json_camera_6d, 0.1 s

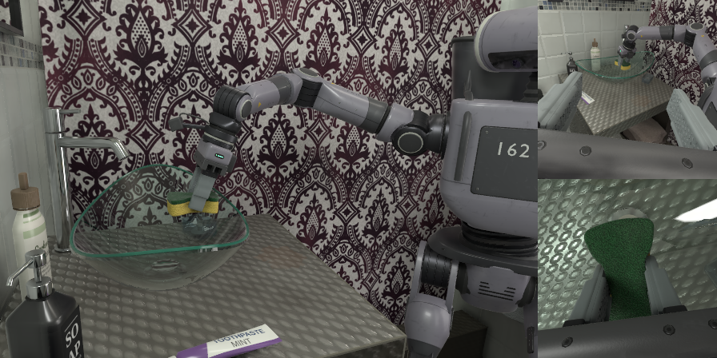R -150 43 788, -38 92 12, -34 -26 90, 38. L 550 -151 575, -97 -2 24, 24 -12 96, 94. Camera 400, 3 -97 -25
{"right": {"position": [-0.150, 0.043, 0.788], "rotation": [-0.860, -0.302, -0.411, -0.341, -0.259, 0.904], "gripper": 0.038}, "left": {"position": [0.550, -0.151, 0.575], "rotation": [-0.007, -0.992, -0.126, 0.239, -0.124, 0.963], "gripper": 0.094}}

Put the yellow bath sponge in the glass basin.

{"right": {"position": [-0.179, 0.086, 0.793], "rotation": [-0.840, -0.310, -0.445, -0.373, -0.265, 0.889], "gripper": 0.038}, "left": {"position": [0.550, -0.151, 0.575], "rotation": [-0.006, -0.992, -0.125, 0.240, -0.123, 0.963], "gripper": 0.094}}
